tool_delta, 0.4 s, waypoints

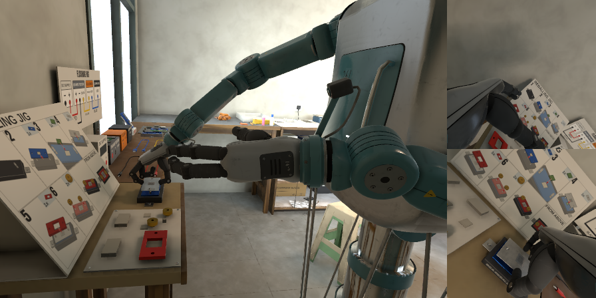R -201 320 755, -3 100 2, -98 -3 -18, 26, tips 16 19 106, 16 76 107, 6 44 67. L -16 90 387, -62 1 78, 77 -21 61, 96, tips 15 12 123, 21 -106 124, 4 -106 125. Camera 347, 1 25 97, 100 -6 0

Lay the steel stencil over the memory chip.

R501499509500500500485t500503499i501496499m500500500 L500500500
